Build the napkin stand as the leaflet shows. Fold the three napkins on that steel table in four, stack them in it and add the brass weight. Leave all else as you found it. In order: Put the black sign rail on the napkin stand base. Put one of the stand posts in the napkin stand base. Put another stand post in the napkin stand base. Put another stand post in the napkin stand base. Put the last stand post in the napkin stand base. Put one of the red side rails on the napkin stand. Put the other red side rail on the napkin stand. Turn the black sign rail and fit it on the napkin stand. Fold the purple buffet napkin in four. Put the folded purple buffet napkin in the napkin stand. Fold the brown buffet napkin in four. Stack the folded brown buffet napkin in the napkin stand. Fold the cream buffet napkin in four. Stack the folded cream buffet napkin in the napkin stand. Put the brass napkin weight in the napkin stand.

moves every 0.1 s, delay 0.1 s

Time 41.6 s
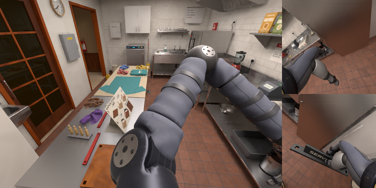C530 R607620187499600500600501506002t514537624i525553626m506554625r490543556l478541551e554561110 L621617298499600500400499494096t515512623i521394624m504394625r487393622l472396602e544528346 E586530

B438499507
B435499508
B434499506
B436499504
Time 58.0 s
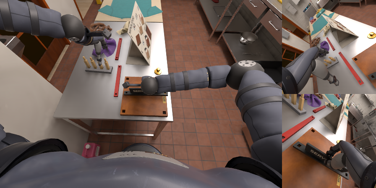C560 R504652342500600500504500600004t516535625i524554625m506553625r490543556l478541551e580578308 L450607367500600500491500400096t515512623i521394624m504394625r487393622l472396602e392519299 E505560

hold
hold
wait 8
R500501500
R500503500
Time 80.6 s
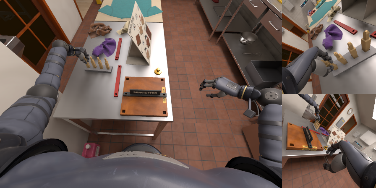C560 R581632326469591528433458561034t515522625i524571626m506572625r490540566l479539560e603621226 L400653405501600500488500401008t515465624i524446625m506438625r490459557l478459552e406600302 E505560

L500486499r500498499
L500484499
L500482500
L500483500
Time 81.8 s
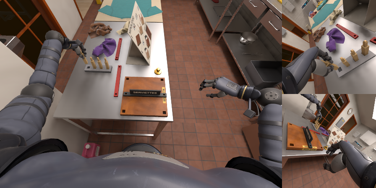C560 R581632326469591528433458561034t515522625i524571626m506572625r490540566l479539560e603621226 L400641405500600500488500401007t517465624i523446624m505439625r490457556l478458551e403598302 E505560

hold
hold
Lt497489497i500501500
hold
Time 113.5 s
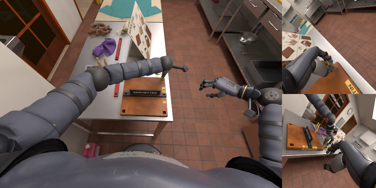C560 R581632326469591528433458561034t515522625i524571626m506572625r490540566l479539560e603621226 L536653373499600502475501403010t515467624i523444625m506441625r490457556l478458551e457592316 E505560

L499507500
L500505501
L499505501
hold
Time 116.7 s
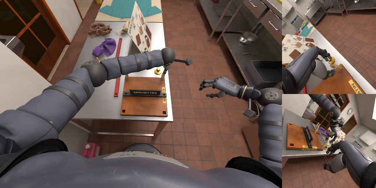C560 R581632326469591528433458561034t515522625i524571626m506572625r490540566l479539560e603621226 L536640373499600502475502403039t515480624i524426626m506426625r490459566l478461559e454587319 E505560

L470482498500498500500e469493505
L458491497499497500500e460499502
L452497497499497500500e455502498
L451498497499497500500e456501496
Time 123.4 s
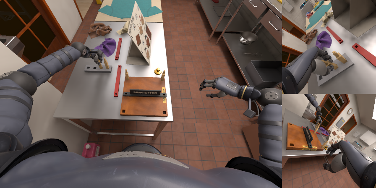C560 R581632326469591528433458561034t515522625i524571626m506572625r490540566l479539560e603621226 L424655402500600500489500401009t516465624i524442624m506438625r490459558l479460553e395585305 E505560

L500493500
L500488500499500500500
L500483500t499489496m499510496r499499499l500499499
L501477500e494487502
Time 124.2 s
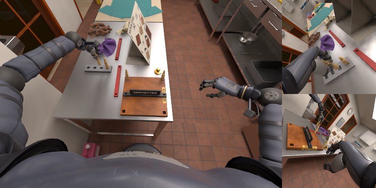C560 R581632326469591528433458561034t515522625i524571626m506572625r490540566l479539560e603621225 L424639400500600500489500401009t516464624i524442624m505438626r490458556l478458551e391579304 E505560

L518484461
L520489455
L520491454
L521491454
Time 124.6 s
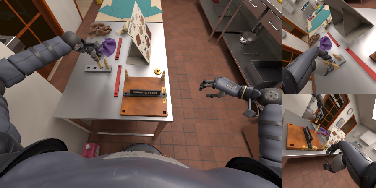C560 R581632326469591528433458561034t515522625i524571626m506572625r490540566l479539560e603621226 L431632386500600500489500401009t516464624i524442624m505438626r490458556l478458551e382575296 E505560

L522492454e487494485
L527493457e493495492
L533495461499501500500t498490497i500501500m500510495r500499500
L538498466
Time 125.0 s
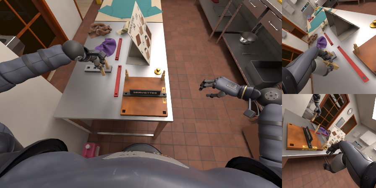C560 R581632326469591528433458561034t515522625i524571626m506572625r490540566l479539560e603621226 L443628364500600500489500401009t516464624i524442624m505438626r490458556l478458551e376573290 E505560

L542500471499501500500
L543501472500502500500
L543501472t497492497i500499500m501509496
L543500472499501500500t497490496i499500500e523512521
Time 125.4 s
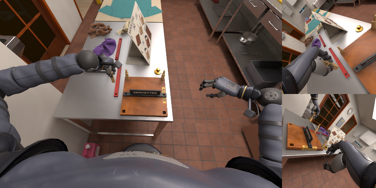C560 R581632326469591528433458561034t515522625i524571626m506572625r490540566l479539560e603621225 L460628351500600500487500401009t516464624i524442624m505438625r490457556l478458551e381578294 E505560

L543499472499501500500t497489496m500510496e528512523
L543499472500502500500t497490497m499509496e531514522
L543501472t498489497i500501500m499510496e535516521
L543501472e540516521
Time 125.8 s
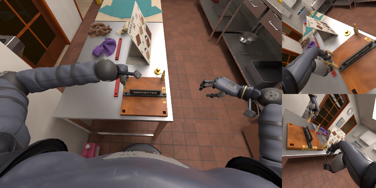C560 R581632326469591528433458561034t515522625i524571626m506572625r490540566l479539560e603621226 L479628338500600500485500401010t515465624i523442624m506438625r490457556l478458551e392583303 E505560

L543500472500501500500t499489496e544515520
L544501473499502501500m500510495
L544503476499502501500t498491497i500499500m500509496
L546506478500502500500t498494498
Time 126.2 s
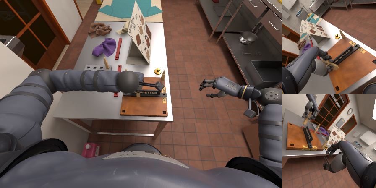C560 R581631326469591528433458561034t515522625i524571626m506572625r490540566l479539560e603621226 L498628327499600499483499401009t515465624i523442625m506438625r490457556l478458551e411590312 E505560

L547507480500502500500m500508496e550512507
L547508481500502500500e550509504
L546508482500502499500e549508501
L545511482500502499500e546509497
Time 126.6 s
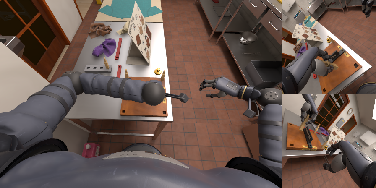C560 R581632326469591528433458561034t515522625i524571626m506572625r490540566l479539560e603621226 L518632318499600499480499402011t515466624i523441625m506438625r490457556l478458551e434596315 E505560

L541513483500502500500
L527515489t498492497
L512518495m500507497
L503519498t499492498
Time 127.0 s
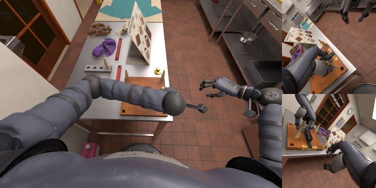C560 R581632326469591528433458561034t515522625i524571626m506572625r490540566l479539560e603621226 L532638312499600499478499402011t514466624i523441625m506438625r490457556l478458551e450600313 E505560

L500519500
L499516500
L499511500
L500506499
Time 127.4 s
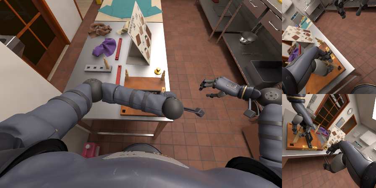C560 R581632326469591528433458561034t515522625i524571626m506572625r490540566l479539560e603621226 L533645312499600499478499402011t514466624i523441625m506438625r490457556l478458551e451603310 E505560

L500502500
hold
hold
hold
L500501500499501499500
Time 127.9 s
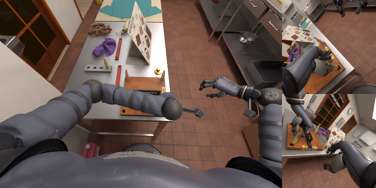C560 R581632326469591528433458561034t515522625i524571626m506572625r490540566l479539560e603621226 L533646312500600499478499402011t514466624i523441625m506438625r490457556l478458551e450604310 E505560

L501502499499502499500
L501504499498503499500
L500504499498503499500e496498502
L499503500
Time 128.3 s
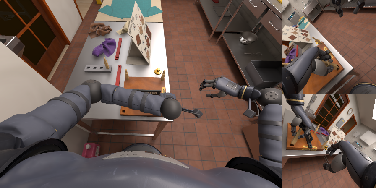C560 R581632326469591528433458561034t515522625i524571626m506572625r490540566l479539560e603621226 L534647311501600497475497403011t514466624i523441625m506438625r490457556l478458551e449604310 E505560

L500502500
L500504500
L500505499
L500506499
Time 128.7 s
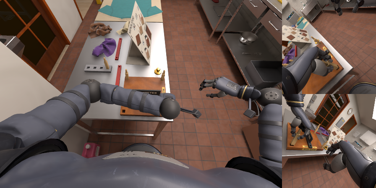C560 R581632326469591528433458561034t515522625i524571626m506572625r490540566l479539560e603621226 L534649311501600497474497403011t514466624i523441625m506438625r490457556l478458551e448603310 E505560

L500506500
L500506500
L500506500
L500506500
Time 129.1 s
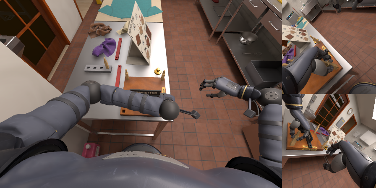C560 R581631326469591528433458561034t515522625i524571626m506572625r490540566l479539560e603621226 L534652311501600496474497403011t514466624i523441625m506438625r490457556l478458551e448605309 E505560

L500506500
L500506500
L499506500
L499505500t500492497i500499500
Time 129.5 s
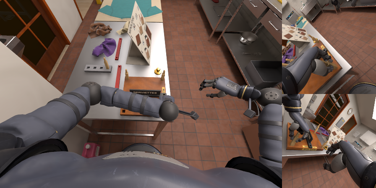C560 R581631326469591528433458561034t515522625i524571626m506572625r490540566l479539560e603621226 L534654311501600497474497403011t515466624i523441625m506438625r490457556l478458551e448606309 E505560

L500503500
L500503500t500490497i500501500m499508497
Lt500489497
Lt500488496i500502499m500509497
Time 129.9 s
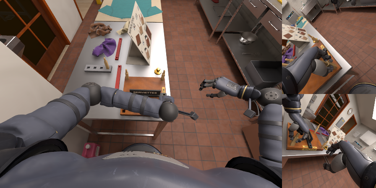C560 R581631326469591529433458561034t515522625i524571626m506572625r490540566l479539560e603621226 L534655312501600497474497403011t515466624i523441625m506439624r490457556l478458551e448606308 E505560

hold
Li500501500
hold
Lt500491497m499507497
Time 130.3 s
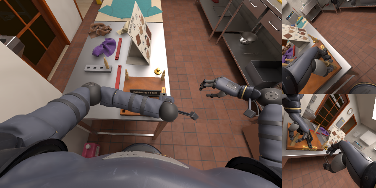C560 R581631326469591529433458561034t515522625i524571626m506572625r490540566l479539560e603621226 L534655312501600497474497403010t515465624i524442624m506439624r490457556l478458551e448606308 E505560

L499501500t500497499m500502499
L499499500t500501500i500499499m500499500
Lt500502500i500497499m500498500
Lt500503500i500496500m500497500
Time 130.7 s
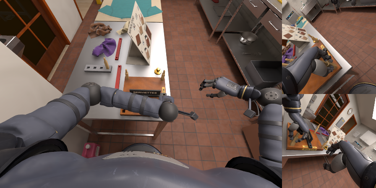C560 R581632326469591528433458561034t515522625i524571626m506572625r490540566l479539560e603621226 L533655311501600497474497403012t516467624i524442624m506438624r490457556l478458551e448606308 E505560

Lt500504500i500495500m500496500
Lt500510500i500490501m500491501r500502503l501502503
Li500491501r500501503l501503504
Lt500507500i500493501r500502506l500501504
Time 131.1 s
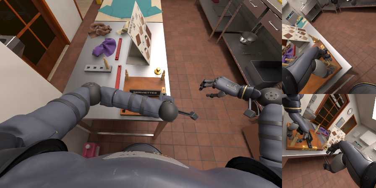C560 R581631326469591528433458561034t515522625i524571626m506572625r490540566l479539560e603621226 L533655311501600497474497403027t516474624i524433624m506431625r490458558l478459552e448606308 E505560

Ll500501502
L500499500t500503500i500497500m500498500l500500502
L500493500r500500502
L500485500r500500502l501500502e502493505
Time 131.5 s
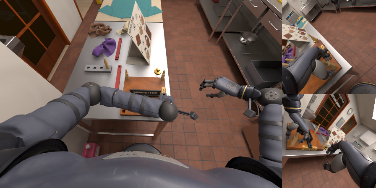C560 R581631326469591528433458561034t515522625i524571626m506572625r490540566l479539560e603621226 L533655311501600497474497403036t515479624i524428625m506427625r490459562l478460556e448606308 E505560

L500476500r500500502e503490507
L500470500r500500502l500500502e503489508
L500467500r500500502l500500502e504488508
L498467501e503488508
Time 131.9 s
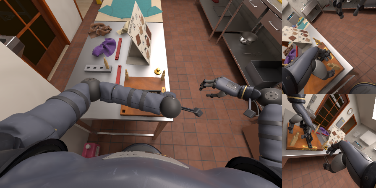C560 R581632326469591528433458561034t515522625i524571626m506572625r490540566l479539560e603621226 L534643311501600497474497403039t515480624i524427625m506426625r490459565l478460558e449602311 E505560

L489470505500499500500e494488508
L478476511500498500500
L467485517501498500500
L459494521501497501500
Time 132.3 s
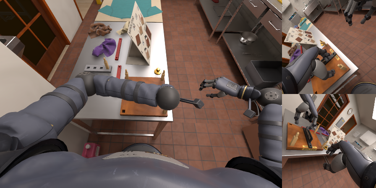C560 R581632326469591529433458561034t515522625i524571626m506572625r490540566l479539560e603621226 L527632315502600497476498403039t515480624i524427625m506426625r490459566l478460559e445598314 E505560

L455497522501497501500e454492501
L455497522501497500500e452490498
L455498522501497501500e452489495
L456498522501497501500e454489491
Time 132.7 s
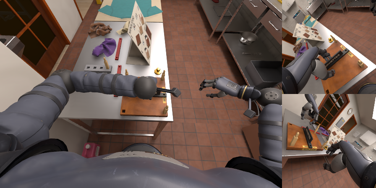C560 R581632326469591528433458561034t515522625i524571626m506572625r490540566l479539560e603621226 L508630324501600499480499402039t515480624i524427625m506426625r490459566l478460559e426594315 E505560

L457498524501497500500e455487489
L458499526
L459499529500499500500
L460499530
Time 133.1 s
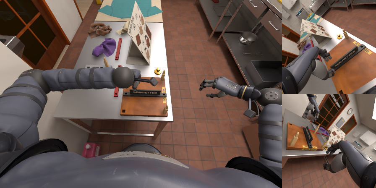C560 R581631326469591528433458561034t515522625i524571626m506572625r490540566l479539560e603621226 L489629335501600500483500401039t515480624i524427625m506426625r490459566l478460559e406589310 E505560

L461500531500499500500
L462501531
L462500531501499500500e475485485
L461500531501499500500
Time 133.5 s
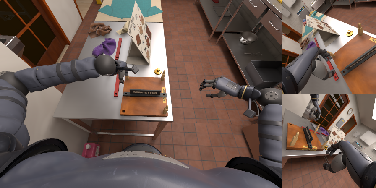C560 R581631326469591528433458561034t515522625i524571626m506572625r490540566l479539560e603621226 L473629349501600499484499401039t515480624i524427625m506426625r490459566l478460559e392583303 E505560

L461500531500498500500
L461500531
L462500532
L464501534
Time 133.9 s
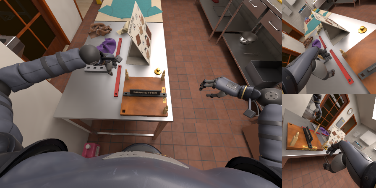C560 R581632326469591528433458561034t515522625i524571626m506572625r490540566l479539560e603621226 L456629363501600499486499401039t515480624i524427625m506426625r490459566l478460559e383578297 E505560

L470501539501499500500
L476502543e507496510
L481504545500499500500
L483504545
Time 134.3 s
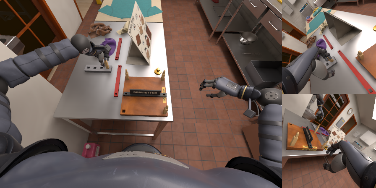C560 R581631326469591529433458561034t515522625i524571626m506572625r490540566l479539560e603621226 L443630380501600500487500401039t515480624i524427625m506426625r490459566l478460559e383576298 E505560

L483506544501499501500
L484509541501499501500
L490517527
L496523512
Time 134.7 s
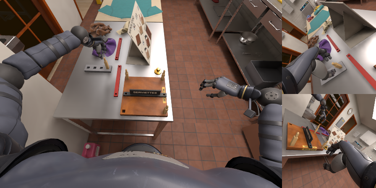C560 R581631326469591528433458561034t515522625i524571626m506572625r490540566l479539560e603621226 L436633399500600500488500401039t515480624i524427625m506426625r490459566l478460559e391577305 E505560

L500522502
L500516499
L500508499
L500503500500499500500
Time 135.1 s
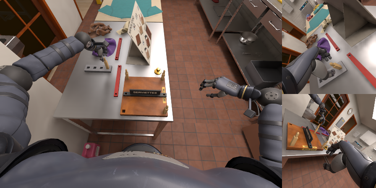C560 R581631326469591528433458561034t515522625i524571626m506572625r490540566l479539560e603621226 L436642400500600500488500401039t515480624i524427625m506426625r490459566l478460559e394580306 E505560

L501500500
hold
hold
hold
L500504500t500499500m500501500
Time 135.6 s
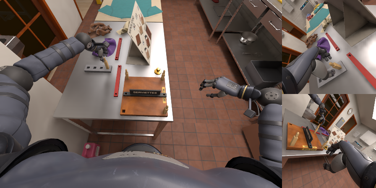C560 R581631326469591528433458561034t515522625i524571626m506572625r490540566l479539560e603621226 L436642400500600500489500401039t515480624i524427625m506426625r490459566l478460559e395581306 E505560

L500509501t500494500i500502500m500503500r500500499l501500499
L500514501500499500500t500499500i500501500m500501500r500501500l501500500e504503502
L500517501500498500500t500494500i500503500m500503500r500500499l501500499e505504502
L500519501t500499500i500500501m500501500r500500501l500500501
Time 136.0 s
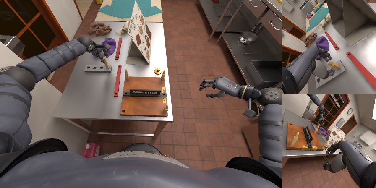C560 R581631326469591528433458561034t515522625i524571626m506572625r490540566l479539560e603621226 L436646400500600500490500400034t515477624i524428625m506428625r490460566l479460559e396582307 E505560

L501519501501499500500t500495499i500502500m500503499r500500499l500500499
L501516501501499500500t499503500i500499500m500499500r500500501l500500501
L500511501500499500500
L500505500500499500500t500504501i500499500
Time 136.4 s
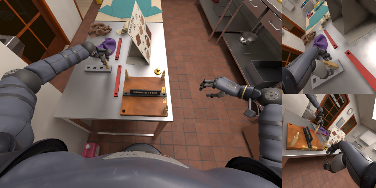C560 R581631326469591528433458561034t515522625i524571626m506572625r490540566l479539560e603621226 L436654401500600500492500400031t515475624i524429625m506429625r490460566l479461559e398585307 E505560

hold
L500500500
hold
L500500500t500496500i500504500m500504500
Lt500495500i500505500
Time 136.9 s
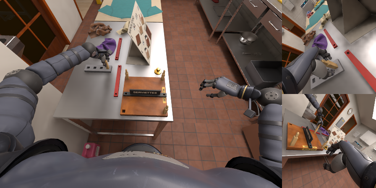C560 R581631326469591528433458561034t515522625i524571626m506572625r490540566l479539560e603621226 L436655401500600500493500400034t515478624i524428625m506428625r490460567l479461560e399586307 E505560

Lt500495500i500505500m500505500
Lt500496500i500505500m500505500
Lt500496500i500505500m500504500
Lt500496500i500505500m500505500
